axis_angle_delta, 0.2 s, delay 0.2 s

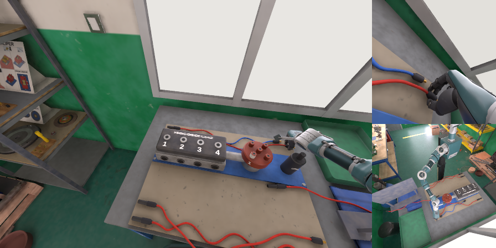R 566 -553 30, -2 -24 -97, 95 -32 6, 16, tips 15 30 125, 26 62 128, 6 61 125, -10 40 66, -21 39 59. Base. Camera 132 -6 681, 67 0 -74, -1 -100 0

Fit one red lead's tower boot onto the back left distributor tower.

position: -0.5 0.3 -0.8; rotation: 0.04 0.97 0.25 1.3; gripper: 0.0; thumb: 0.3 2.8 -1.1; index: -0.5 -2.1 -0.9; middle: -0.1 -1.4 -0.6; ring: 0.0 0.0 -0.5; little: 0.1 0.1 -0.5
base: 0.0 0.0 0.0
